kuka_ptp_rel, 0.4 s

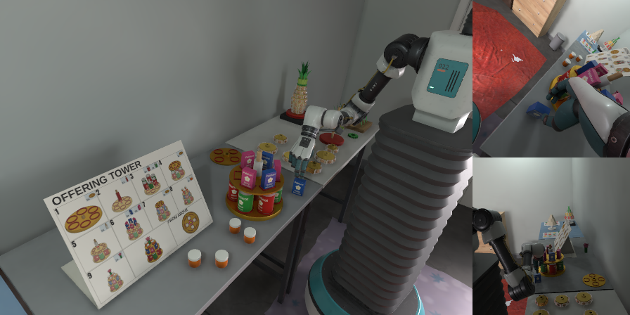R joints -16 26 125 30 -69 -7, 360 -275 100, 0 0 -100, 93 37 0, 31, tips 15 24 124, 24 70 125, 7 69 125, -10 40 66, -21 39 59. Torso joints 446. Base. Camera 1208 293 721, -57 -65 -50, -77 64 6

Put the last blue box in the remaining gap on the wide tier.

PTP_REL {A1 0.28, A2 -4.07, A3 -5.95, A4 -1.57, A5 4.18, A6 -5.27}
GRIP(36.9)
SET_thumb({thumb_x 0.1, thumb_y -2.4, thumb_z 0.0})
SET_index({index_x 0.0, index_y 2.9, index_z 0.0})
SET_middle({middle_x 0.0, middle_y 2.9, middle_z 0.0})
